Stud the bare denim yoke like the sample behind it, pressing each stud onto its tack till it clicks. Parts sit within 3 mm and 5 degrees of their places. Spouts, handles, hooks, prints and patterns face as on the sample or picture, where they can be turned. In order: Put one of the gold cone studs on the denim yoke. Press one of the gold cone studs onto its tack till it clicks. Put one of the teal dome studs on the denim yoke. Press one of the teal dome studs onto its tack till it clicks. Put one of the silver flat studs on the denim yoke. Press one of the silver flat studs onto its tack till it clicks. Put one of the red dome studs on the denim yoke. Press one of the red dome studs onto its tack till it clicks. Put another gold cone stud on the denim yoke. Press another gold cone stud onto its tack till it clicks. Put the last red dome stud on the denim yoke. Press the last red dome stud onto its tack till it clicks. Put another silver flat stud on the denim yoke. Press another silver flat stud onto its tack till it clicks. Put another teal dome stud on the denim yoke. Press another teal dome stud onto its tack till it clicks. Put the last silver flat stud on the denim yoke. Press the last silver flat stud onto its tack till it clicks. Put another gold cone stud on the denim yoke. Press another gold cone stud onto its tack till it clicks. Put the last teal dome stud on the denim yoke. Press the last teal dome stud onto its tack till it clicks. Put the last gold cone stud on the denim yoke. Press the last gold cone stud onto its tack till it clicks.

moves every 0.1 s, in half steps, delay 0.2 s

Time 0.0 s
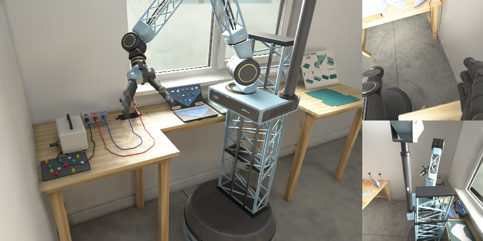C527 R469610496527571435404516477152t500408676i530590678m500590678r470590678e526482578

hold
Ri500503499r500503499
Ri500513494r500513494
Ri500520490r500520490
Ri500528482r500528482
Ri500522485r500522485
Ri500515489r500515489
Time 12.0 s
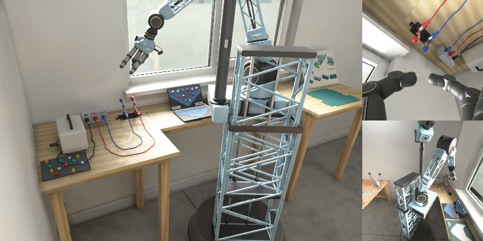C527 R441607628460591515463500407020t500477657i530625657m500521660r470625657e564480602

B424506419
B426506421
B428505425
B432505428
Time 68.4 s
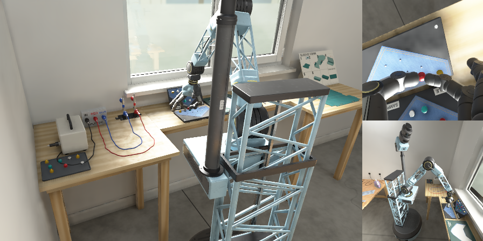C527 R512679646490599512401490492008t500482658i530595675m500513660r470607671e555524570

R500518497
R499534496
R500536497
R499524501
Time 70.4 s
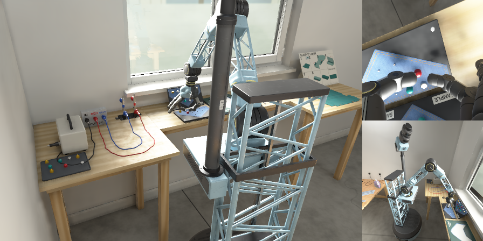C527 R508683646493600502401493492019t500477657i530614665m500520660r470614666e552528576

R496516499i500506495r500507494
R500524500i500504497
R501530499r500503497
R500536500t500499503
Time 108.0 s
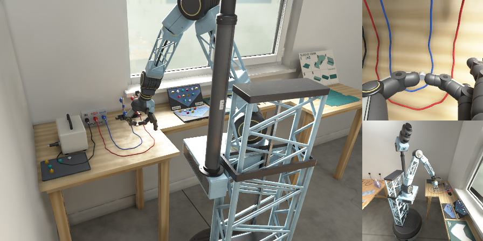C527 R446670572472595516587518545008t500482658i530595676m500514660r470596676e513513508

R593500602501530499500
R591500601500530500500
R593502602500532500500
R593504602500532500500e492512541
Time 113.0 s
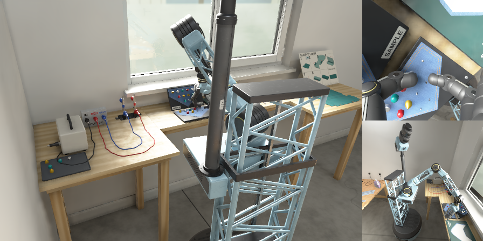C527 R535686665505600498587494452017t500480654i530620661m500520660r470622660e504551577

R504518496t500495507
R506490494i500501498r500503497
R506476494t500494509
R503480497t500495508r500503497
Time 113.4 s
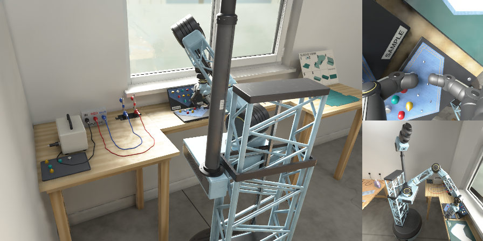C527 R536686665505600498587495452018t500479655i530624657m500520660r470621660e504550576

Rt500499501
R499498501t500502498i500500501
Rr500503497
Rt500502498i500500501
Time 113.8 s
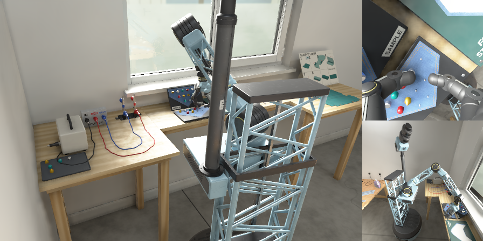C527 R536683665506600497587493452021t500475660i530625656m500520660r470620661e504550575

Rr500503497
Rr500503497
R500500500r500506494
Ri500501499
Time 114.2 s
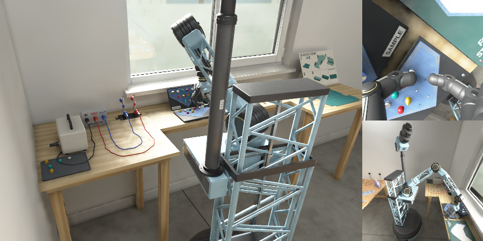C527 R536683665506600497587493452020t500477658i530623658m500520660r470619662e504550575

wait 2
R497488494t500498500i500502498m500503500
R492476486503500500500
R478470460510496504500
R469476436515494507500
R459482417522492509500e502426407
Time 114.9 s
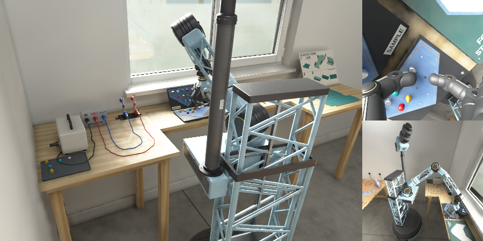C527 R535680663506600498587494452023t500476658i530623659m500522660r470619662e504545571

R458486413527490510500e513424401
R455488407527488510500r500503497e536418404
R454486400525486512500e560414412
R448488394518484510500r500503497e561426419
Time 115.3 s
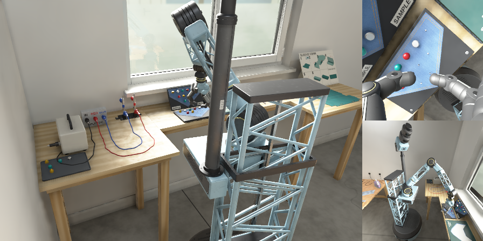C527 R526677647499599515590508458024t500475658i530623659m500523660r470619662e508529552

R441490393510484507500i500503497r500503497e550442425
R438490398501486504500e532460430
R435492401499486501500r500505496
R434494403496486501500
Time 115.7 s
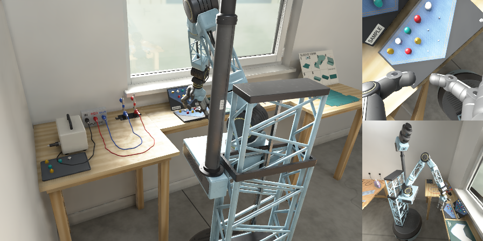C527 R517675629491596525593517468025t500475658i530623659m500523660r470616664e517518540

R430494404496484501500
R427494407496484501500r500505496
R424496409496484501500r500504496
R420496411494486503500
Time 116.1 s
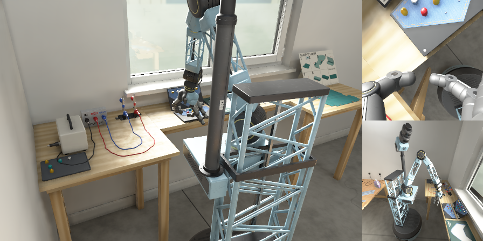C527 R504673609487596523596518477025t500475658i530622659m500523660r470620661e520513526

R420496414493486501500r500504496
R418498415494484500500r500503497
R417498416496484501500
R415500418499484504500
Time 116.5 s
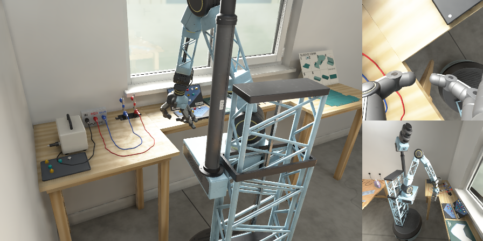C527 R489672591485597519597518486025t500475658i530622659m500523660r470621661e520511515

R414498419498484507500r500503497
R411500419498484507500
R410500423498486507500r500503497
R408500425500486506500r500503497
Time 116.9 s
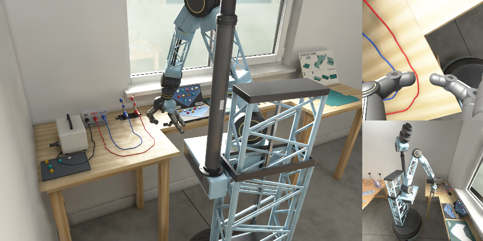C527 R469672572481597516598520498025t500475658i530622659m500523660r470619662e517511505

R407500426499484504500r500503497
R405502427499484504500r500503497e471514467
R405502430498484507500r500503497e469514471
R404504432498486507500e469516474
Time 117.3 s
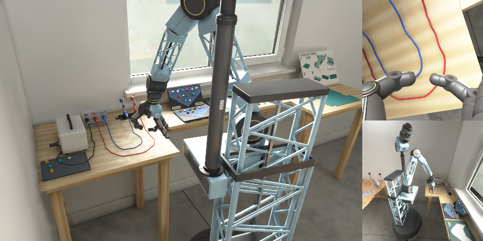C527 R451673557477596513597522508025t500475658i530622659m500523660r470617663e512513497

R402504433498486507500r500505496e466518477
R401504437500484506500e464522477
R399504439500484506500
R398506443500486506500r500505496
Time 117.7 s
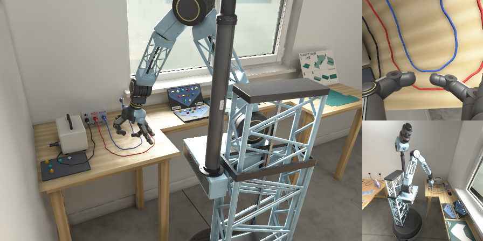C527 R431674543472595510595526517025t500475658i530622659m500523660r470617664e505517491

R395508446501486504500r500505496
R394508447503486503500
R392508448503486497500
R391508450504486490500r500502498e437560449
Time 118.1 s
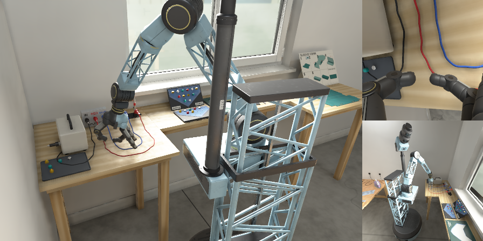C527 R410675532469595508592528527025t500475658i530622659m500523660r470623658e495524484

R389510451506486483500e430570453
R393510456508488476500e426576466
R398510460508490470500e423586474
R402510461508490470500
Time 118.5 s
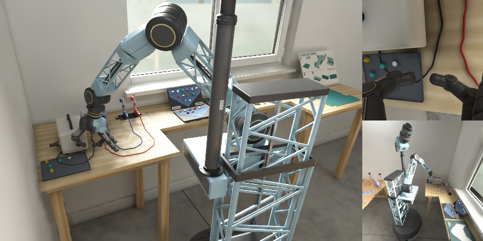C527 R388677521477597508591518537025t500475658i530622659m500523660r470623659e481538474

R405514461508492473500
R416518464506494480500
R440524475503496489500
R465524487500498494500
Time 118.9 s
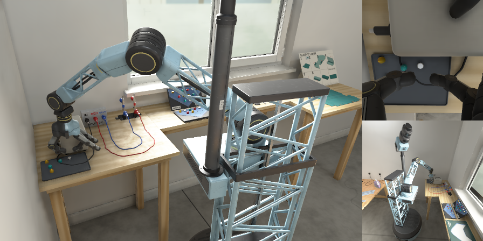C527 R369679513497599513590497543025t500475658i530622659m500523660r470623659e465558470

R486512494
hold
hold
R501498501
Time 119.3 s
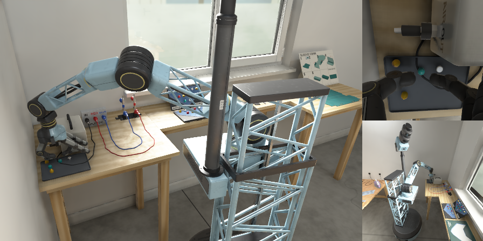C527 R363683511502599514590492544025t500475658i530622659m500523660r470623659e461565470

Rt500501500i500502498m500499500r500502498
R500512503t500505500m500495500
R501526504
R501532504t500505500m500495500
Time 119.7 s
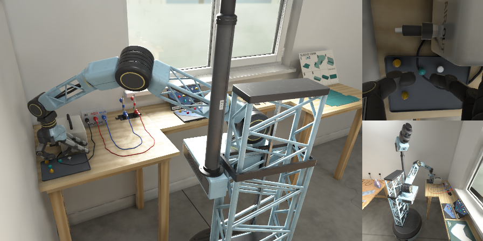C527 R363683511501599514590493544024t500475658i530622659m500523660r470623659e461565471

R501526501t500504500m500495500
R501514499m500495500
Rt500503500m500495500
Rt500504499m500494499
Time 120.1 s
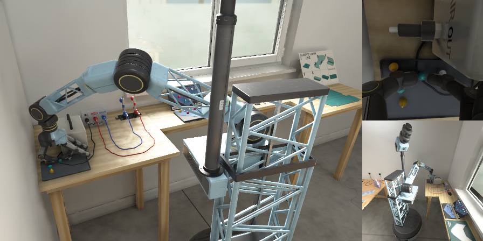C527 R363689511501599514590493544012t500481658i530621660m500516660r470622659e460567471

Rt500500499m500499499
Rt500501498i500502498m500496498r500501499
Rt500502497i500498501m500495496r500498502
Rt500503498i500496503m500495497r500496503
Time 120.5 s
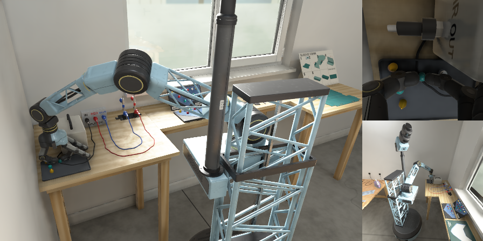C527 R363689511501599514590493544008t500482659i530621660m500514661r470622659e460567471

R500496500t500504498i500497503m500494497r500495504
R501484501i500498501r500495504
R503470503500500503500t500505498i500498501m500493497r500497502
R521458507500498506500i500496503r500497502
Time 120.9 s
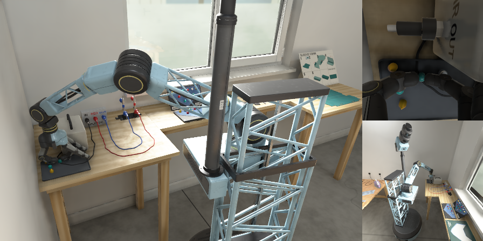C527 R363689511501599514590493544008t500482658i530615666m500513660r470615666e460567471

R545452515498498510500i500492505m500492496r500497502
R570460524495498515500i500492505m500493497r500499501
R584472530495500521500t500504498i500495503m500494497e572400508
R591482534494500525500t500503499i500496502m500496498r500502498e575402514
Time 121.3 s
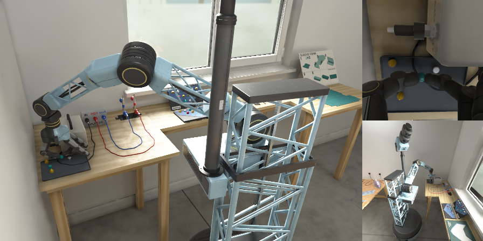C527 R368681513496599513589498545008t500482658i530609670m500513660r470608670e468554471

R597486540495498527500i500498501r500503497e579402535
R601488550497498528500t500503498m500495497r500503498
R606490559497498523500t500504498i500497501m500494497r500497502
R608492566498500516500i500496502m500493497r500493504
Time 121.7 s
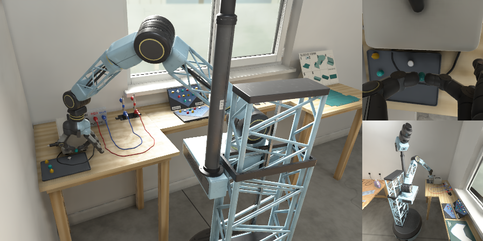C527 R386678520478597509588516546008t500482658i530604672m500513660r470609669e484534479

R609494573500500508500t500505497i500495502m500492496r500496502
R609496576501502501500i500494503r500496502
R610496580503502494500r500495503
R610498580503502492500r500494503
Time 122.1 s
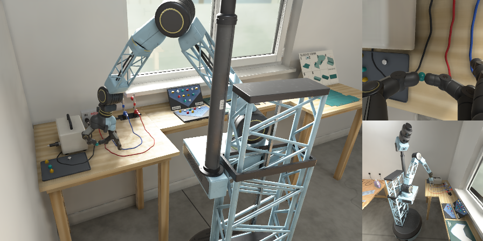C527 R407676534467594508585526546008t500482658i530599674m500513660r470605671e498521496

R607498583503500492500t500504498i500498501m500493497
R607498585504502490500t500505498m500492496r500497501
R607498585504502490500t500504498m500493496r500496501
R606500584504502490500m500492496r500496502
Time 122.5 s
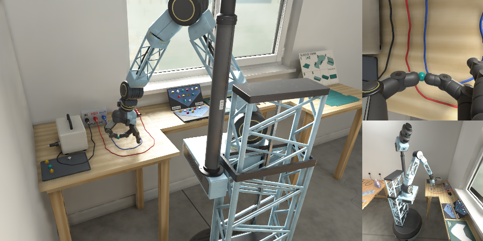C527 R429676550471595511586521546008t500482658i530595676m500513661r470599675e507516506

R604500588504502490500m500493496
R604500588504502490500
R603500587504502490500t500505497m500492495
R604500588504502493500
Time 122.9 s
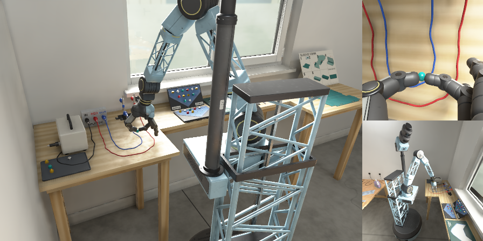C527 R448675565476596513588516545008t500482658i530595676m500513661r470596676e513513512

R602500591504502493500
R602500591504502493500
R600502592506502492500
R600500592507500493500
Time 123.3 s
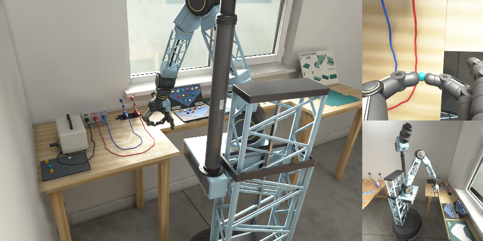C527 R471675585481597517589510545008t500482658i530595676m500513660r470595677e521511523

R599500594507502493500
R596500597506502492500
R593500599504502490500
R590500602503502489500
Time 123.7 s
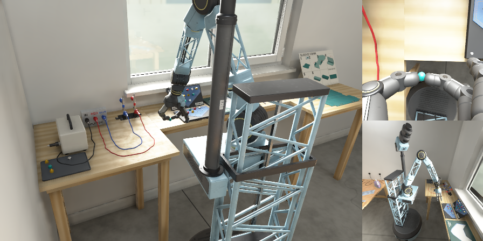C527 R491675604485597520590504544008t500482658i530595676m500513660r470595677e527512533

R589500604500502486500
R586500603496502482500
R577502598492502480500
R569504589492502483500
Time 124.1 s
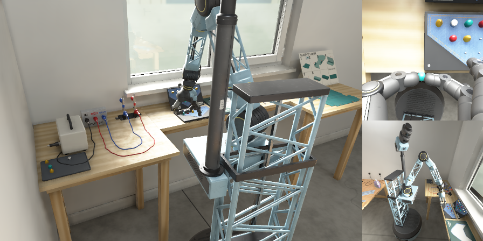C527 R507675622492597521590498544008t500482658i530595676m500513660r470595677e527514541

R555512569495502489500
R537520547497502494500m500492496
R521520524t500504498m500493497
R507510510t500503499i500502499m500496498r500502499
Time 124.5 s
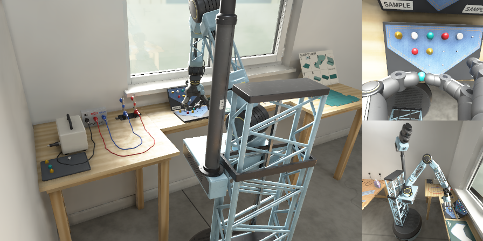C527 R522677641503599516590490543008t500482658i530595676m500513660r470595677e521523554

R501502501t500502499i500506497r500506497
Ri500508496r500509495
R500500500i500508496r500509495
R500502500i500506497
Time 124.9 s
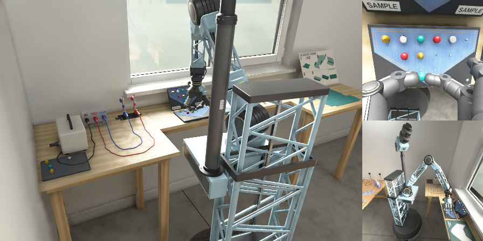C527 R524679643504599515590490543008t500482658i530598675m500513661r470598675e521524556

R500518500
R500534500i500503498r500503499
R500536500
R500524500
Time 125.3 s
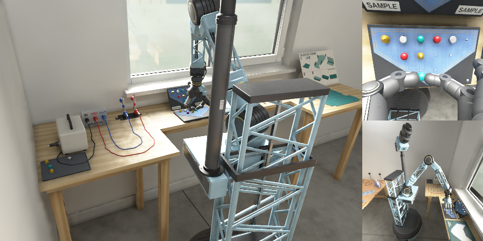C527 R524681643504599516590490543008t500482658i530605671m500513661r470605671e520526558

R500514500
R500512500r500502499
hold
hold
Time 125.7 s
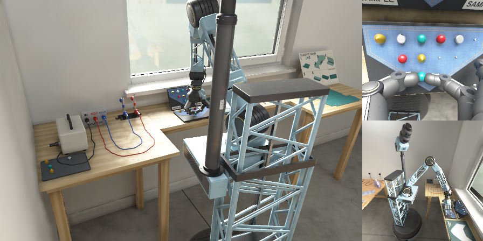C527 R524686643504599516590490543008t500482658i530607670m500513661r470607670e520527560

Rt500503499i500498501m500494497r500502498
Ri500496502r500501499
Rt500504498i500493504m500493496r500498501
Rt500502499i500498501m500496498r500499501
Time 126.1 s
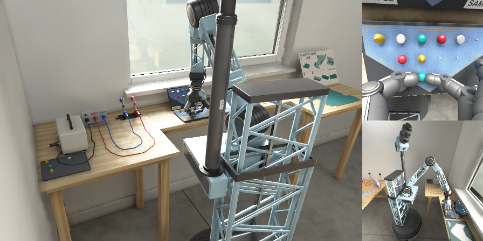C527 R524686643504599516590490543008t500482658i530606670m500514660r470610669e520527561

R500500500t500499500i500503498m500499500
Rm500501500
hold
Rt500498500m500502500
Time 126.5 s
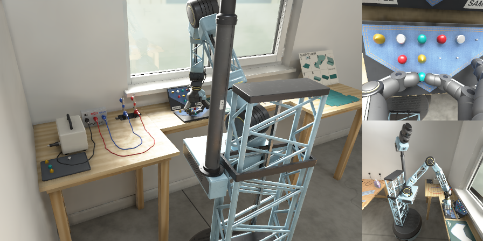C527 R524686643504599516590490543009t500482658i530604671m500514660r470609669e520527560

R501496499t500498500m500502500
R503490500496500499500t500495500i500501500m500506500r500501499
R506482503489500497500t500496500i500509495r500508494
R514480509483502497500t500498500i500512492r500510492
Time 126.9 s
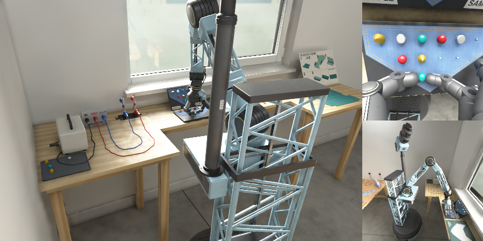C527 R524686643504599515590490543012t500480658i530606670m500516660r470609669e520527560

R524486513482502495500i500513490r500511491
R525494512486502497500i500510492r500509493
R515502507i500507494r500507495
R507510502
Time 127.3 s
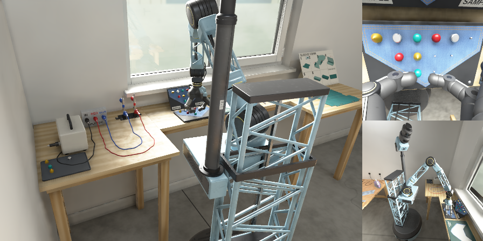C527 R527683645506600505590492543020t500477658i530619662m500520660r470619662e519529563

R503520500i500502498r500501499
R500528500
R500534500r500502498
R503536500t500498503
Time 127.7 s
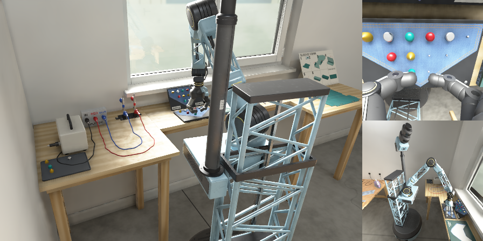C527 R528684645506600503590493543019t500479656i530624657m500521660r470623659e520531565

R504534501
R506516503t500495507
R507486504t500494509
R507474504t500493510
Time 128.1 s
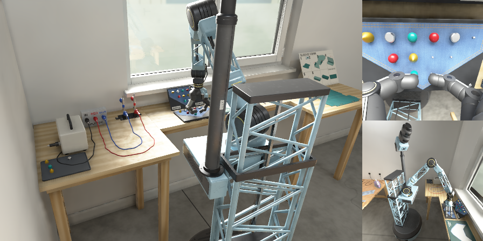C527 R528686645505600503590494543016t500481651i530624657m500521660r470622659e520531566

R504480501t500494509
Rt500500501
Rt500502498
Rt500503496
